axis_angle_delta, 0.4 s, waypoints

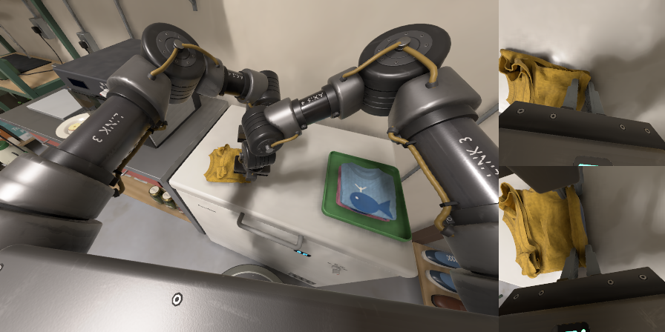R 477 58 21, 33 17 -93, 11 -98 -14, 14. L 584 67 19, -1 14 -99, 11 -98 -14, 15. Base. Camera 123 9 524, 61 8 -79, 13 -99 0

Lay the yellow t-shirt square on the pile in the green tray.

right position: 0.0 0.4 -0.3; rotation: -0.93 -0.37 -0.06 0.4; gripper: 0.7
left position: 0.0 0.4 -0.3; rotation: -0.69 0.72 0.05 0.2; gripper: 0.6
base: 0.0 0.0 0.0
